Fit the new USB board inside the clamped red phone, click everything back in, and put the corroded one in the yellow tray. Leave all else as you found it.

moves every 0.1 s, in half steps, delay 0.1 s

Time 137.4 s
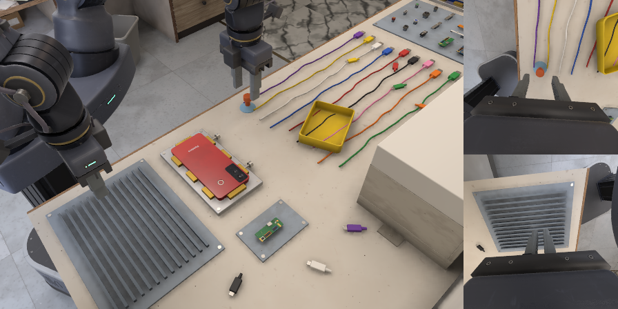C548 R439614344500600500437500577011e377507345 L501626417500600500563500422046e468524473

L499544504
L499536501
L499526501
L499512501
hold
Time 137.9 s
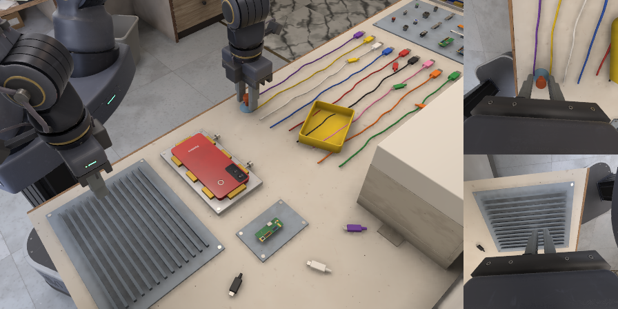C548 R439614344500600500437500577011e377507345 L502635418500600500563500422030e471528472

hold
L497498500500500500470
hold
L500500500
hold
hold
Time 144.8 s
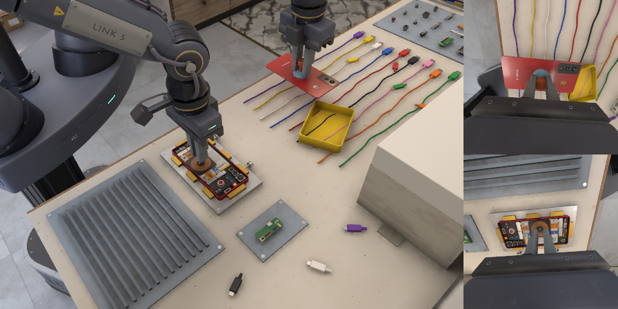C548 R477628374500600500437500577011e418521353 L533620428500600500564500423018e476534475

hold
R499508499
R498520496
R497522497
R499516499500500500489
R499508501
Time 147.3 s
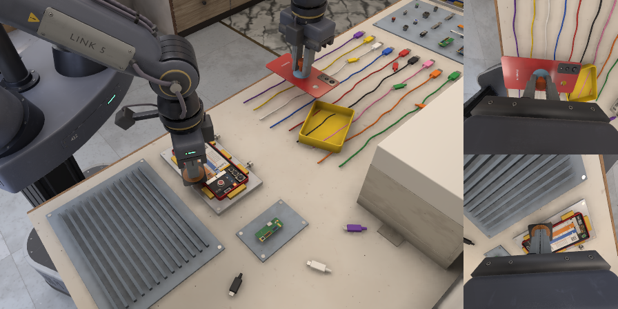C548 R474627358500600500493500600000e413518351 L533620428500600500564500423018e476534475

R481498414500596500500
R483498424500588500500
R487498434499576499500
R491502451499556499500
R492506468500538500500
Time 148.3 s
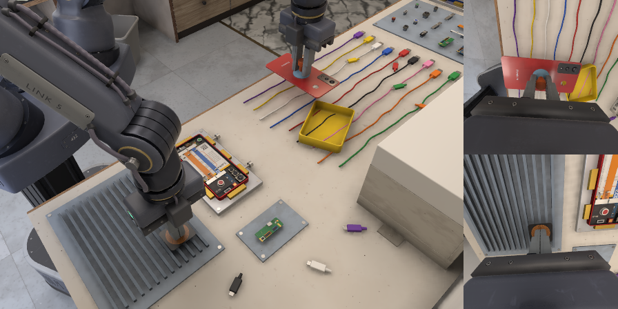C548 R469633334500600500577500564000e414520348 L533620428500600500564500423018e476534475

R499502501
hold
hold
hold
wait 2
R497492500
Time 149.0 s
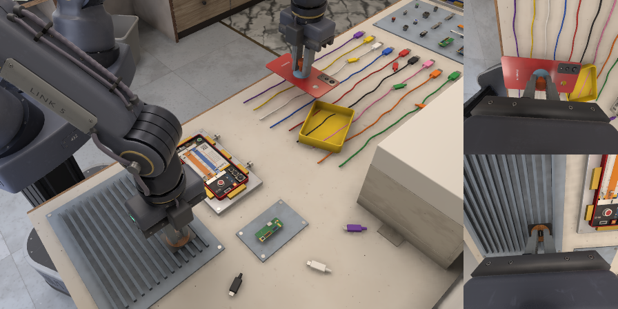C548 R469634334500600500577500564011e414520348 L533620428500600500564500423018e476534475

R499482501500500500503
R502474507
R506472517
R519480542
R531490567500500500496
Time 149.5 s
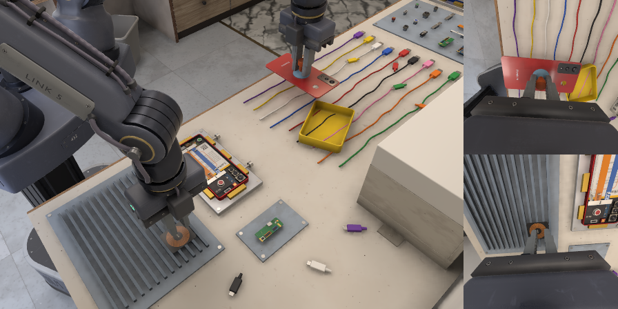C548 R470628336500600500577500564014e413518349 L532620428500600500564500423018e476534475

R542496587
R545498596
R541500589
R534502575
R525508550
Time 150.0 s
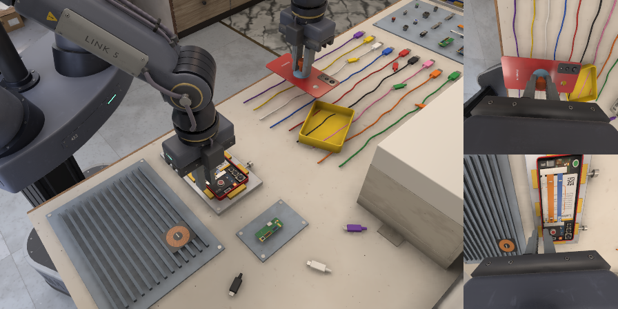C548 R483628361500600500577500564010e421520362 L533620428500600500564500423018e476534475

R511514526
R502514510
R500512503
R499510499
R499506499500500500490
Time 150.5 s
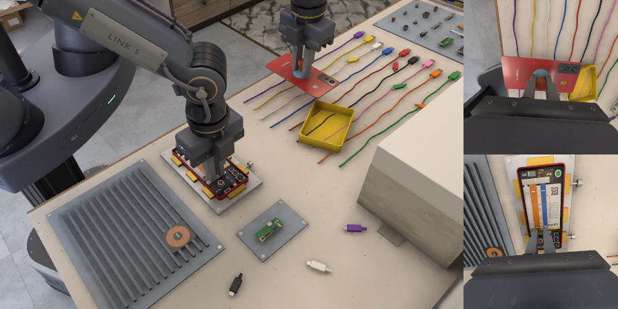C548 R485632364500600500577500564010e424522364 L533620428500600500564500423018e476534475

R497504500
hold
hold
hold
hold
hold
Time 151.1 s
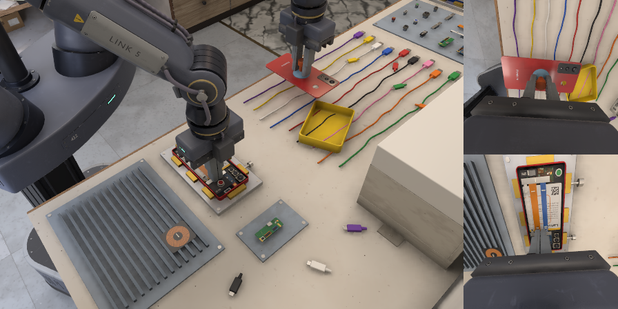C548 R485632364500600500577500564000e425523364 L533620428500600500564500423018e476534475

hold
R497496500
R497490500
R497486500
R496480499 L497496500
R491482492
R481482480
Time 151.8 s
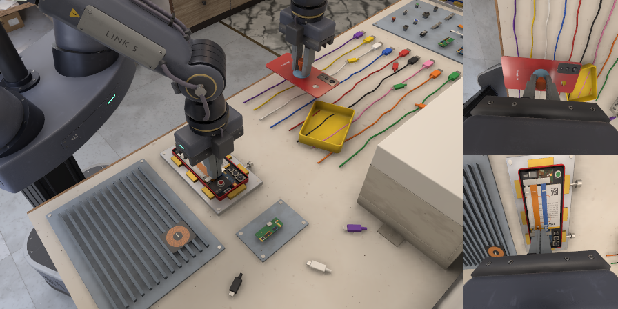C548 R484629364500600500577500564000e423521364 L533620428500600500564500423018e476534476

R457486458
R436492436
R428500428
R428504428
R447516448
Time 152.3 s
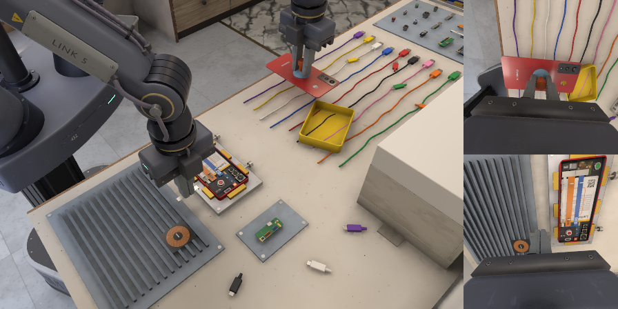C548 R470628350500600500577500564000e414516357 L533620428500600500564500423018e476534475

R472528471
R488526489
R496518496499500499510
R497508500
R497502500500500500500
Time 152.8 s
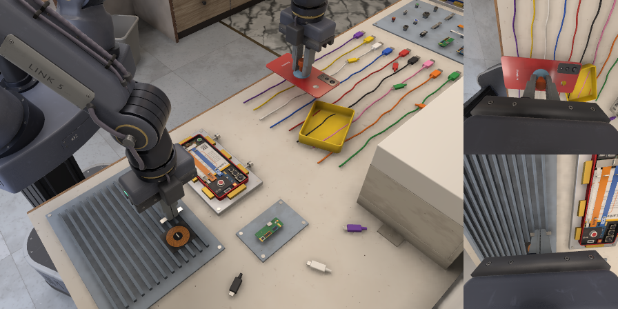C548 R465633344500600500577500564000e412517353 L533620428500600500564500423018e476534475

hold
hold
hold
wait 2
R499492501
R499482501
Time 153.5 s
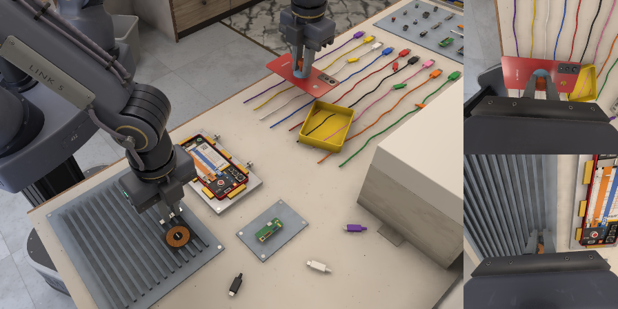C548 R465633344500600500577500564010e412517353 L533620428500600500564500423018e476534475

R499474510499500499500
R501472523497500497500
R505480554494500495500
R511490583490500491500
R513496601487500491500
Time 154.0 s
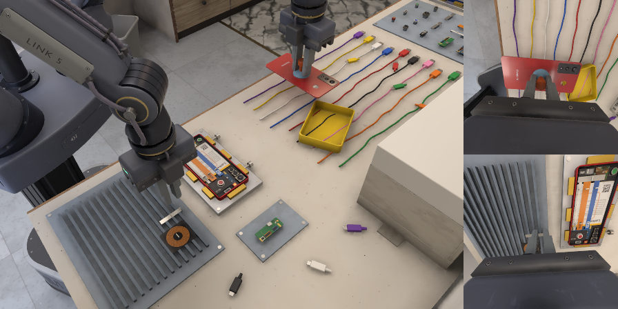C548 R466628352503600497577500564010e410513357 L533620428500600500564500423018e476534475

R513498607485500489500
R513500604487500488500
R511500592490500491500
R507504563493500493500
R504510534496500496500
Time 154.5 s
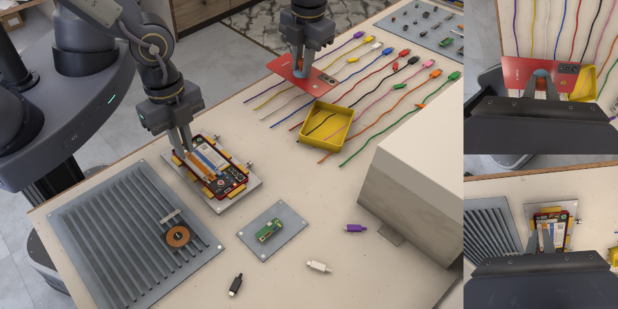C548 R470628379512598485577500564010e412511379 L533620428500600500564500423018e476534475

R500514511
R500512503
R497510500
R497506500501500499490
R499504499
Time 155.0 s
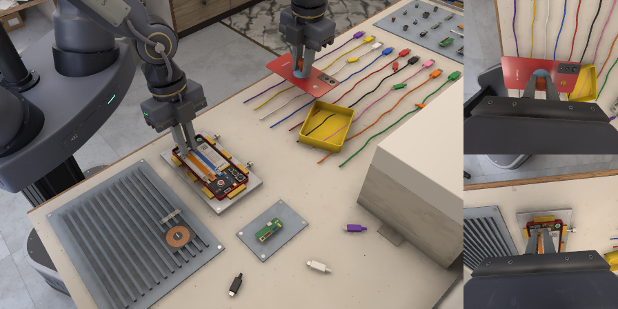C548 R471632381513598484577500564010e414513385 L533620428500600500564500423018e476534475

hold
hold
hold
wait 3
R499496499
R499490499
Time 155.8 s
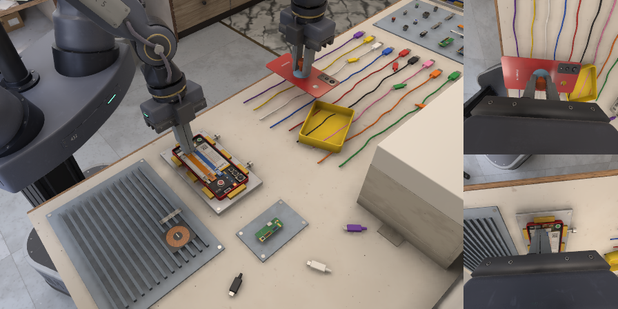C548 R471632381513598484577500564000e414513385 L533620428500600500564500423018e476534475

R499486499
R497482497
R495484490e492496485
R491484478e489494476
R482490451
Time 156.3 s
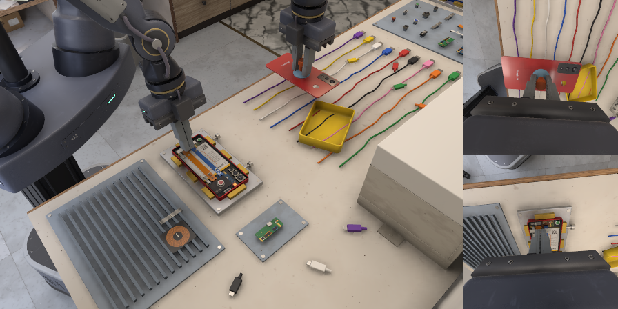C548 R470628380514598484577500564000e411511381 L533620428500600500564500423018e476534475

R473494423
R469498404
R464498394
R464498391
R463498390
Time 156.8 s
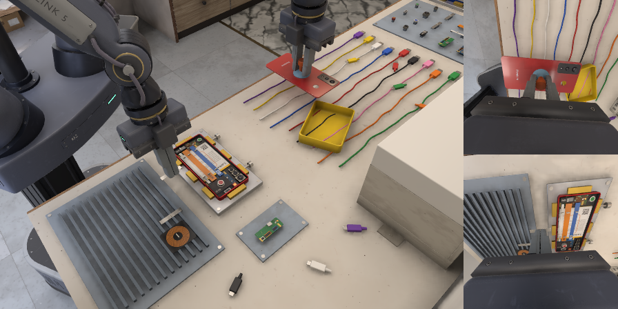C548 R464627360514598484577500564000e407509370 L533620428500600500564500423018e476534475

R466502398
R471504413
R480514439
R489524468
R494526489
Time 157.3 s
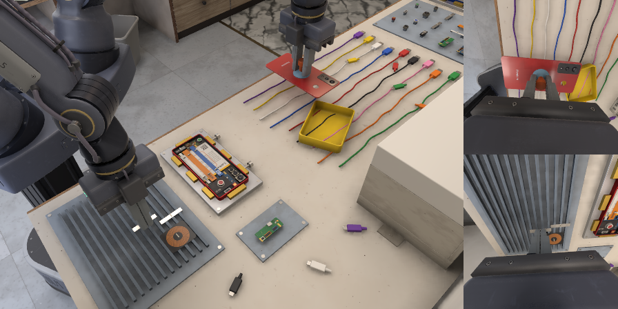C548 R456629336514598485577499564000e401509356 L533620428500600500564500423018e476534475

R497516497499500501510
R499508499
hold
hold
hold
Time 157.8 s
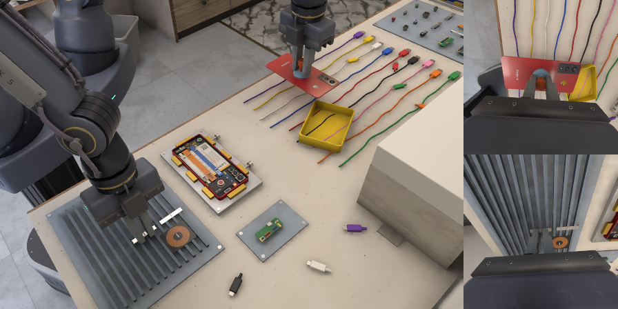C548 R455633334513598484577500564010e405511356 L533620428500600500564500423018e476534475

hold
R499492501
R499482501500500500540
R502476507500494500540
R508476518501482501540
R523482543500454506540
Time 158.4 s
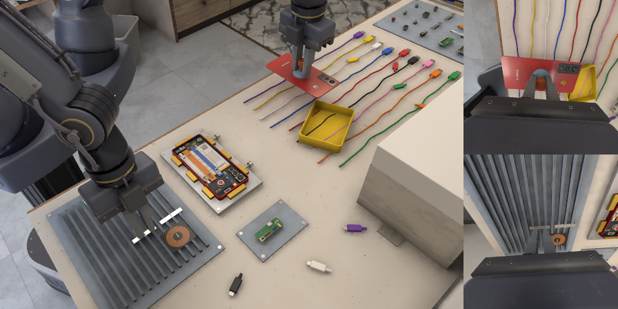C548 R457629336513598485573500568024e401510355 L533620428500600500564500423018e476534475

R537490566500428511540
R548498587501408514536
R554500598502398515500
R555500600502392515500
R552500597502394515500
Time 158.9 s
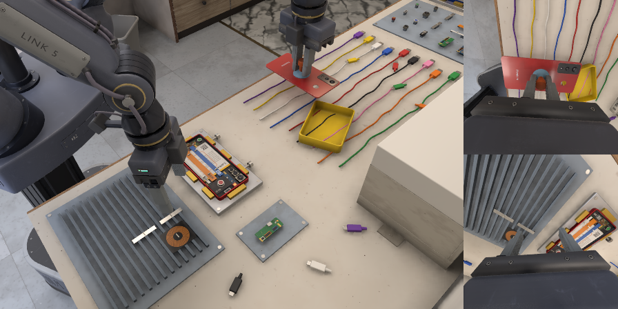C548 R470628358508600496498504600074e409515353 L533620428500600500564500423018e476534475

R549500589502402513500
R541502576503416511500
R526508551502442507500
R512514525500470503500
R502514510
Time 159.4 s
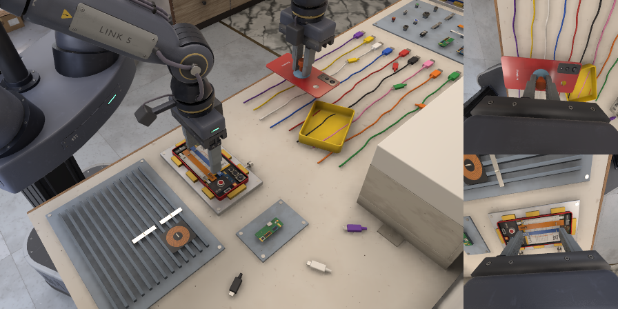C548 R479629375500600500439500579074e420522353 L533620428500600500564500423018e476534475

R499512501500498500500
R499510499
R499508499500500500488
hold
R497502500
